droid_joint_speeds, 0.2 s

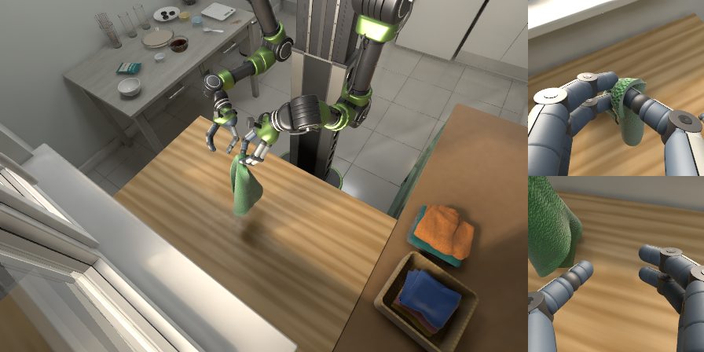R joints 13 -29 125 65 -83 32, 424 -131 1027, 79 31 -53, 36 -93 0, 44, tips 0 -31 146, 12 30 147, -12 30 147. L joints -8 -4 137 49 -97 71, 489 51 1171, 71 -30 -64, -47 -87 -11, 0, tips 0 8 143, 12 -7 145, -12 -6 145. Torso joints 751. Base. Camera 820 407 1833, -40 -35 -85, -57 82 -7

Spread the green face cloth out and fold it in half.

[-0.02, 0.00, 0.01, 0.00, 0.01, 0.01, 0.65, 0.000, 0.000, 0.000, 0.000, 0.000, 0.000, 0.000, 0.000, 0.000, -0.01, 0.00, 0.00, 0.00, 0.00, 0.00, 1.00, 0.000, 0.000, 0.000, 0.000, 0.000, 0.000, 0.000, 0.000, 0.000, 0.090, 0.000, 0.000, 0.00]
